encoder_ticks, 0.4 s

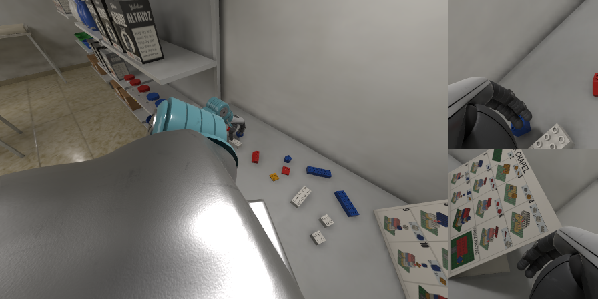R joints 90 77 -80 125 -111 61 -145, 469 -300 238, 0 0 -100, 96 29 0, 51, tips 15 14 124, 21 80 125, 4 79 125. L joints -25 27 55 112 43 -70 2, 263 600 68, -1 -1 -100, -84 -54 1, 45, tips 15 -17 124, 24 -77 126, 6 -77 125. Torso joints 291. Base. Head 78 49. Camera 91 76 583, 14 65 -75, 98 -21 0
3069,2929,1136,3465,788,2742,399,51,15,14,124,21,80,125,4,79,125,1768,2357,2669,3328,2534,1250,2067,45,15,-17,124,24,-77,126,6,-77,125,291,0,0,2048,2934,2602

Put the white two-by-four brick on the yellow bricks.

3069,2929,1136,3465,788,2742,399,51,15,13,124,21,80,125,4,79,125,1779,2332,2637,3278,2519,1312,2036,50,15,-14,124,24,-79,126,7,-80,125,291,0,0,2048,2934,2602
